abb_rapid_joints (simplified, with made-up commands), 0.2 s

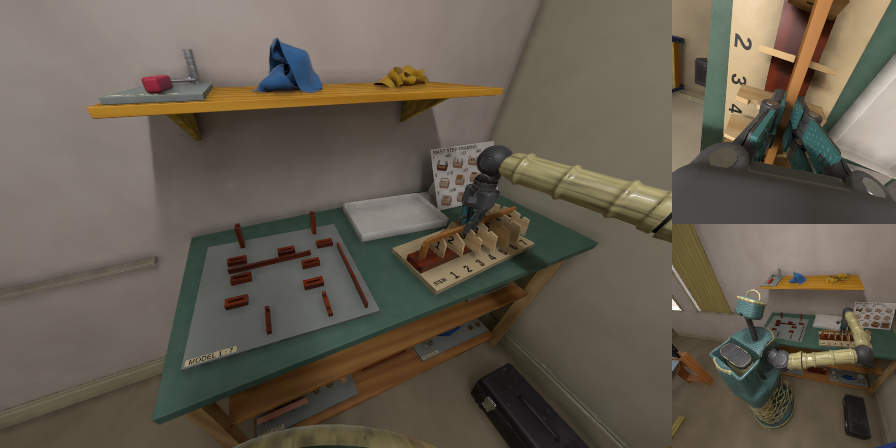R joints 109 60 73 93 -80 -90 -86, 773 -440 1025, -1 0 -100, 89 46 0, 9. Torso joints 618. Base. Head 1 36. Camera 138 1 1483, 81 2 -58, 2 -100 0
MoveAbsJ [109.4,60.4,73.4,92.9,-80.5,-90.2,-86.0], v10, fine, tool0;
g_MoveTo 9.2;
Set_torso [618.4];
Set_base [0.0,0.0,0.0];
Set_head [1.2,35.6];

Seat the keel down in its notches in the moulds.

g_MoveTo 30.3;
Set_head [1.1,35.6];
